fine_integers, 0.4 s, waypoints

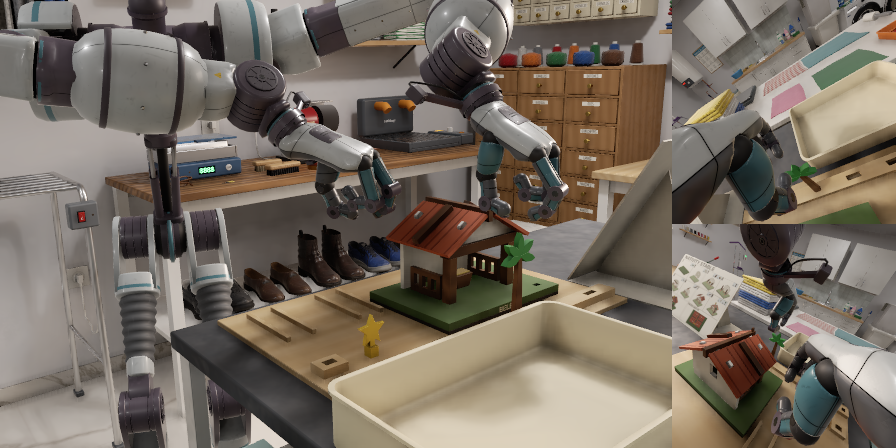R 596 295 162, -3 29 -96, 79 59 16, 14, tips 24 34 133, 26 83 135, 9 54 93. L 721 486 173, 5 4 -100, -87 -49 -6, 15, tips 24 -33 133, 26 -83 135, 9 -55 92. Camera 1518 12 396, -94 24 -24, 26 97 -3
59639,29547,16207,-12970,-26678,-3787,1439,2392,3356,13315,2583,8268,13507,887,5403,9307,72080,48647,17336,-26658,15549,-386,1515,2433,-3333,13338,2553,-8320,13520,896,-5455,9231

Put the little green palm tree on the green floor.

59015,21704,13369,-9248,-30498,-4029,1448,2359,3319,13298,2641,8203,13502,890,5407,9234,72826,48313,15951,-26619,15561,-565,1542,2438,-3292,13336,2502,-8315,13512,897,-5457,9242
